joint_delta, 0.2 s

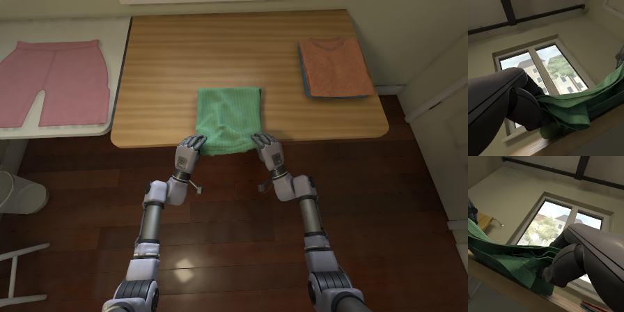R joints 1 3 79 140 -37 -132, 556 -92 45, 84 43 -34, 34 9 94, 3, tips 15 35 125, 21 54 126, 5 53 126, -11 48 122, -28 48 110. L joints 0 4 80 142 -37 -133, 555 102 49, 84 -42 -33, -33 10 -94, 5, tips 15 -33 126, 21 -53 126, 5 -52 127, -11 -49 123, -28 -49 109. Torso joints 501. Base. Camera 216 -2 749, 36 -1 -93, -4 -100 0

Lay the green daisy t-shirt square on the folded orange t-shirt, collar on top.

R480488622288582728497t505537482i498477489m500488493r501495498l500501500 L482492619295581722495t505459480i498523489m500515492r500502499l500500500 B500500500
